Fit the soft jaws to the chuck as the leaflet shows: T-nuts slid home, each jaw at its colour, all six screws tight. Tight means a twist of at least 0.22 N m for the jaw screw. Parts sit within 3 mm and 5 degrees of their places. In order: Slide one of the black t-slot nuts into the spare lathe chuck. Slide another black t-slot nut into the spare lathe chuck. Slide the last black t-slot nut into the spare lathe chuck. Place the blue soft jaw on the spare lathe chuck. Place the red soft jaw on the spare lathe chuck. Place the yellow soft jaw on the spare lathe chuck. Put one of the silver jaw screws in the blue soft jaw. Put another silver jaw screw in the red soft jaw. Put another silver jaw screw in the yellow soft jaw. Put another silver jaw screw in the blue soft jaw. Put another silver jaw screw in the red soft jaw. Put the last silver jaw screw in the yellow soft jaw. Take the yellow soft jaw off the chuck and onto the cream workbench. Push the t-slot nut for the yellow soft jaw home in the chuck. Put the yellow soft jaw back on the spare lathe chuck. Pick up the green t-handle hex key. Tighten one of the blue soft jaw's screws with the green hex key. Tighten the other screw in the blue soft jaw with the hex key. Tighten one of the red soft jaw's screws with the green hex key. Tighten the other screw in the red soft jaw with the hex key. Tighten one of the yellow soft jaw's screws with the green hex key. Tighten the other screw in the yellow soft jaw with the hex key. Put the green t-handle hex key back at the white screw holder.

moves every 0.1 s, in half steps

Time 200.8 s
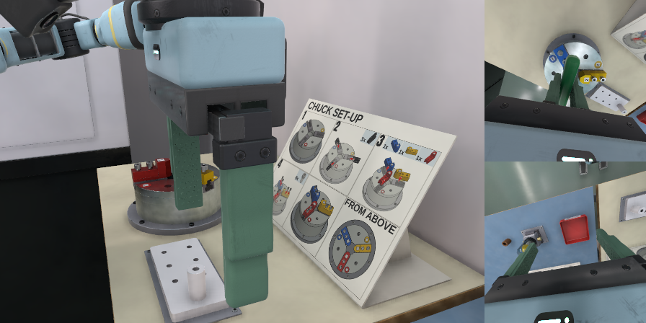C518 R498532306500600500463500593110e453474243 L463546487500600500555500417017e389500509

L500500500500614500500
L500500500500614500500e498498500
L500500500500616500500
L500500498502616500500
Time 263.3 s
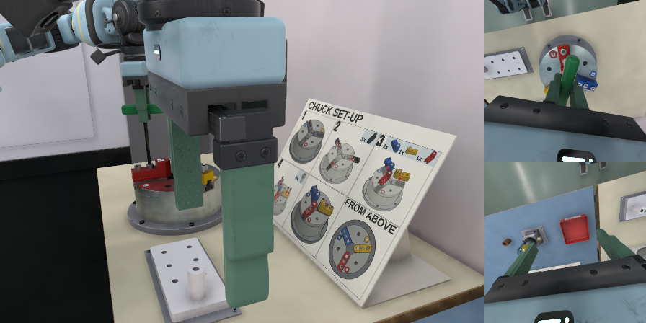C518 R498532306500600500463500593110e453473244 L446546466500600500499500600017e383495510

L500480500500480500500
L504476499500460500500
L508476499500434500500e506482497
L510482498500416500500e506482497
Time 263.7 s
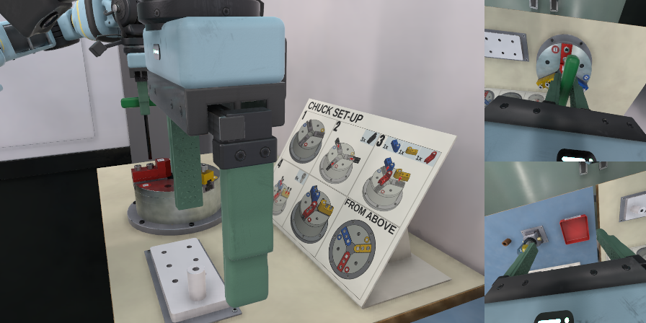C518 R498532306500600500463500593110e453473244 L447541466500600500468500595017e383493509

L513490496500404500500e511488496
L518496497498398500500e515490495
L522500496498398500500e519490495
L525500494500398500500e523492494
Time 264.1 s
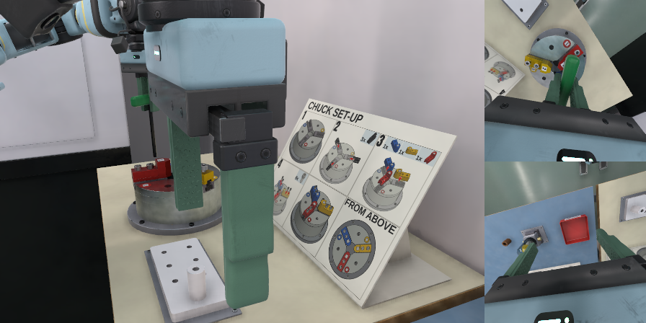C518 R498532306500600500463500593110e453473244 L450540465500600500411500546017e387490508

L529496493500398500500e523486492
L533498492498398500500e529484489
L535500492498398500500e530488489
L539500491500398498500e532488486
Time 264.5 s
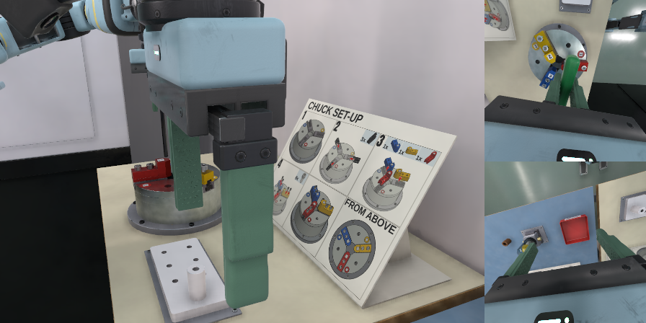C518 R498532306500600500463500593110e453473244 L458540463500600500405500470017e393487506

L539500493500398500500e536486484
L539500493500398500500e536486484
L541498491500398500500e534486484
L539496491500400498500e531484482
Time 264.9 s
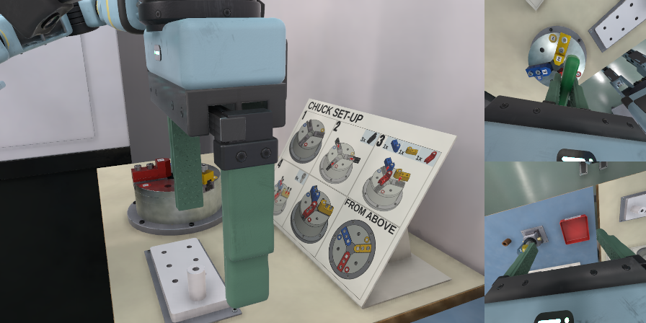C518 R498532306500600500463500593110e453473244 L467540461500600500454500411017e401484502

L537498491500398500500e531486480
L537500491498398500500e529486481
L535500492498398498500
L530502495500398500500
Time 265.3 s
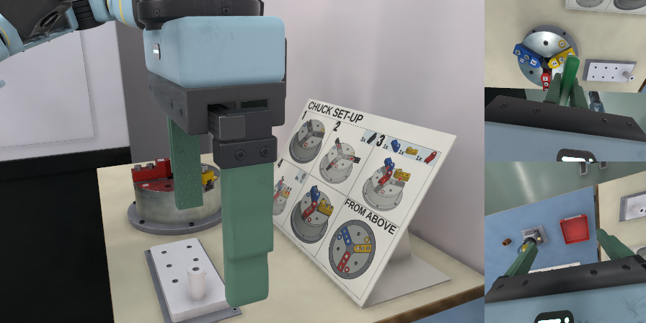C518 R498532306500600500463500593110e453473244 L475540460500600500530500405017e408481498

L528496495500398500500
L523498494498398500500
L517500495498398500500e514482485
L514500498500400500500e511478484
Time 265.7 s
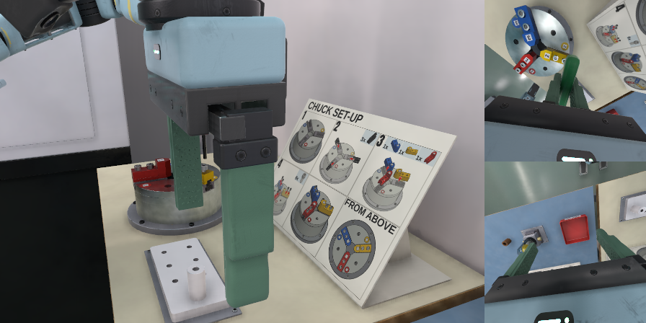C518 R498532306500600500463500593110e453473244 L480540458500600500589500454017e412479495

L512498498500406500500
L508496499500426500500
L504502499498450500500
L502500500500476500500
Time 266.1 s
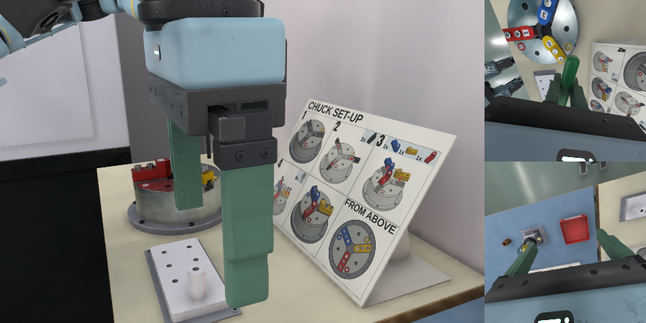C518 R498532306500600500463500593110e453473244 L482540458500600500600500509017e413476493

L500500500500494500500
L500498500
L500500500500500500500
L498500500
L486508498
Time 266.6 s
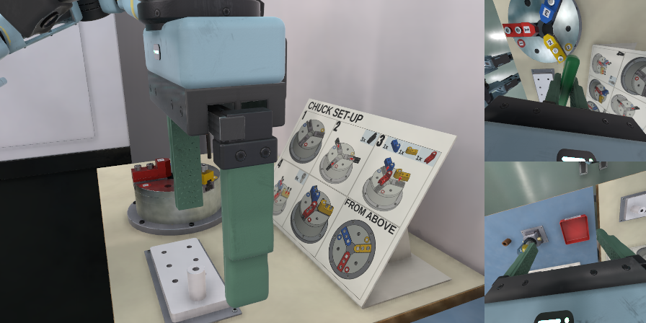C518 R498532306500600500463500593110e453473244 L482540458500600500599500512017e413476493

L475514498
L482514499
L494510499
L500508500
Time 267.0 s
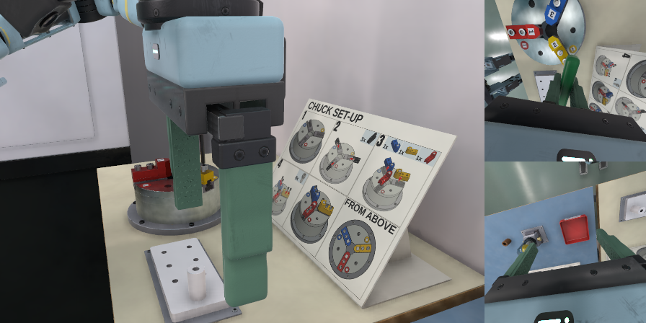C518 R497532306500600500463500593110e453473244 L478543458500600500599500511017e411477494

L502506500
L500508500
L500508500
hold
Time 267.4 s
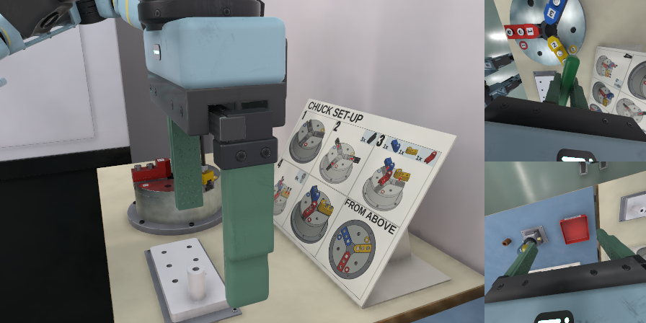C518 R498532306500600500463500593110e453473244 L478545458500600500599500511017e411478495

hold
L500500500
hold
L500500500500506500500
L500500500500544500500
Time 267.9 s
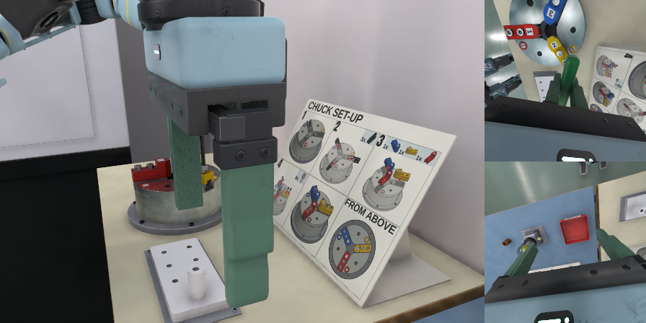C518 R498532306500600500463500593110e453473244 L478545458500600500600500510017e411478495

L502500502502586500500
L502500502502604500500e501510504
L500500500502608500500
L500500500502608500500
